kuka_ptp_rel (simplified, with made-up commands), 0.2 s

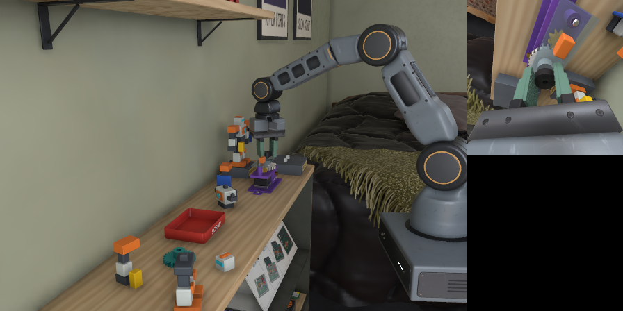R joints 29 24 91 0 63 -139, 494 -245 100, 0 0 -100, 94 35 0, 27. Torso joints 428. Camera 460 1000 414, 10 -96 -25, -99 -10 -2

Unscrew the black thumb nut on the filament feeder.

PTP_REL {A1 0.06, A2 0.39, A3 -0.42, A4 0.08, A5 0.10, A6 -1.07}
GRIP(41.7)
